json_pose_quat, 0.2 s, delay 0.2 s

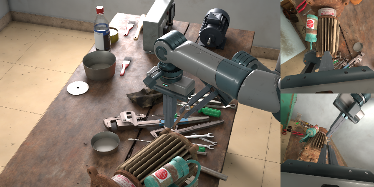R 567 -178 353, 95 17 -27, 28 -84 46, 9. L 645 -141 375, 0 0 -100, 48 -88 0, 0. Camera 1167 724 1284, -35 -70 -62, -89 46 -2
{"right": {"position": [0.567, -0.178, 0.353], "rotation": [0.097, 0.752, 0.261, 0.598], "gripper": 0.009}, "left": {"position": [0.645, -0.141, 0.375], "rotation": [0.001, -0.969, -0.246, -0.001], "gripper": 0.000}}

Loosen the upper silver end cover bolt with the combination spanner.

{"right": {"position": [0.558, -0.153, 0.334], "rotation": [0.235, 0.690, 0.355, 0.586], "gripper": 0.000}}
